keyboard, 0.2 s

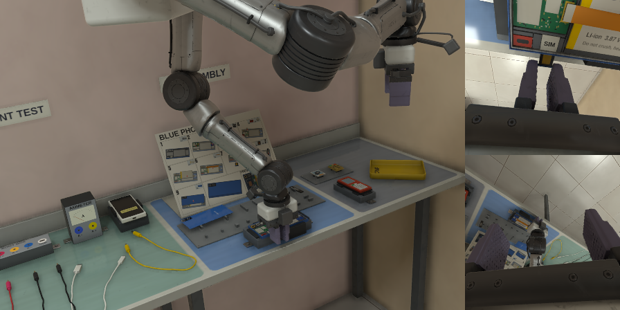R 319 279 984, 0 100 0, -21 0 -98, 94. L 61 680 1117, 0 100 0, 88 0 47, 16. Camera 721, -3 36 93, 100 10 0

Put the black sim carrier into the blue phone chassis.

L> a3 w6 x4
